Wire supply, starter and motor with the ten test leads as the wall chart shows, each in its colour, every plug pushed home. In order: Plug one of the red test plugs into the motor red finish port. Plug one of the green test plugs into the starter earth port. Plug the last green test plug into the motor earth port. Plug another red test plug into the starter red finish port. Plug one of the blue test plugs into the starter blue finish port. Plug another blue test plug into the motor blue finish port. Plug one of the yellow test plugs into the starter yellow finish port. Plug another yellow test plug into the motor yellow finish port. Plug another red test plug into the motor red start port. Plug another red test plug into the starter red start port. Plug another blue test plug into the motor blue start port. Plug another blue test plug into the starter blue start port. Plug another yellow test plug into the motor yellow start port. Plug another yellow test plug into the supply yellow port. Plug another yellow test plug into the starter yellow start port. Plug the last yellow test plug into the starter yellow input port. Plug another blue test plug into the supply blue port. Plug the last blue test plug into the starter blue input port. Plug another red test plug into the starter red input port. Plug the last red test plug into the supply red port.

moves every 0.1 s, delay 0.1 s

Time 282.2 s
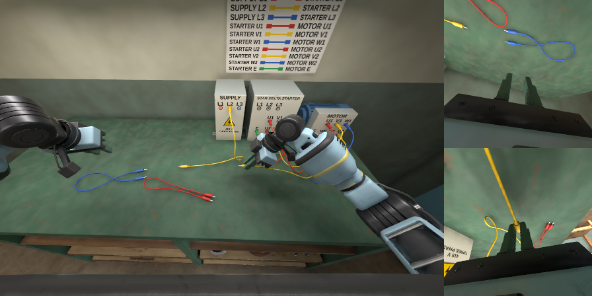C546 R523615336451587503494501400010e601592280 L406590332490587549402500479025e361553248 E500546

R528478514500530500500
R529484520500532500500
R529487522500532500500
R529487522500532500500
R530487522500533500500
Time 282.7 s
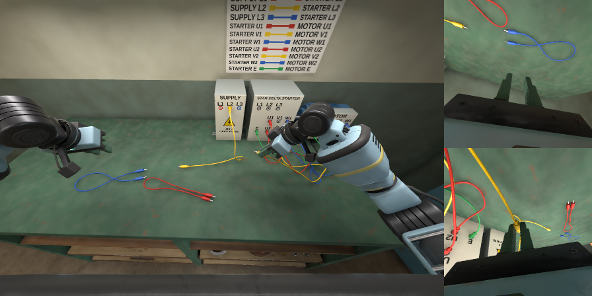C546 R537604343459587528444500417010e609589276 L406590332490587549402500479025e361553248 E500546

R530487521500533499500
R530487521500532499500
R530487522500532499500
R530489524500532500500
R528491526501529500500
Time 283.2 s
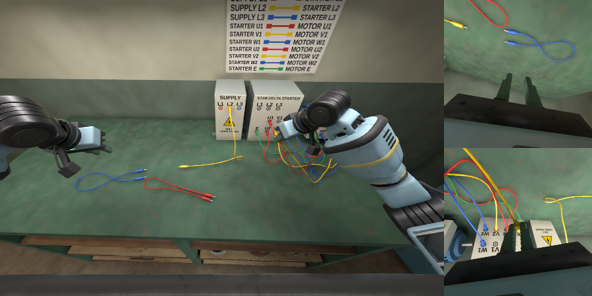C546 R554597355482587546406500465010e609585278 L406590332490587549402500479025e361553248 E500546

R522500532500523500500
R515509537500516499500
R508516536500508499500
R503517532501503500500
R500512522
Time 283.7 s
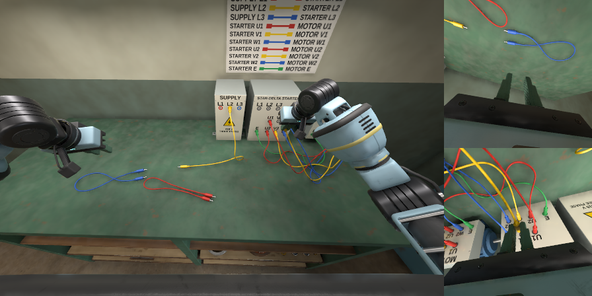C546 R564598372501587549400500501010e602582285 L406590332490587549402500479025e361553248 E500546

R499508513
R499504506
hold
hold
R500500500
hold
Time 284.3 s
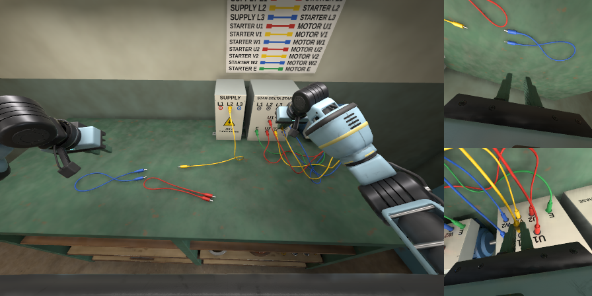C546 R564602379501587550400500502010e598582287 L406590332490587549402500479025e361553248 E500546

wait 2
R500501504
R500502508
R500501509
R500500507
R500500506
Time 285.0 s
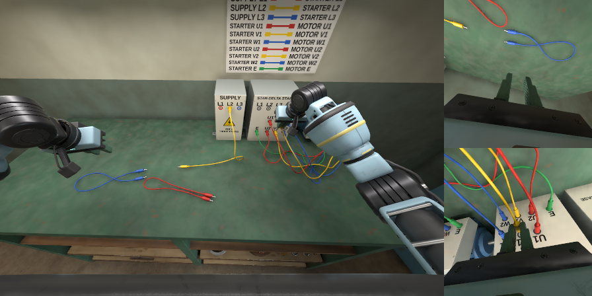C546 R564602382501587550400500501010e596580289 L406590332490587549402500479025e361553248 E500546

R500500507
R500500509
R500500511
R500500512
R500500512
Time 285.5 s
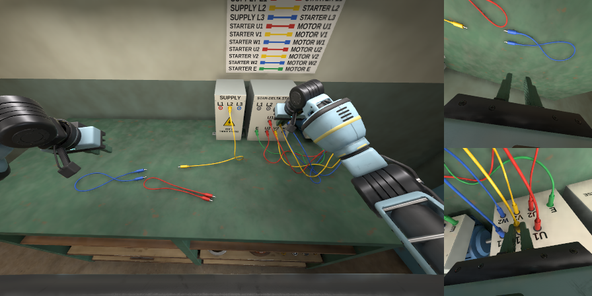C546 R564603387501587549400500501010e593578292 L406590332490587549402500479025e361553248 E500546

R500500510
hold
R500500503
R500500499
R500500498
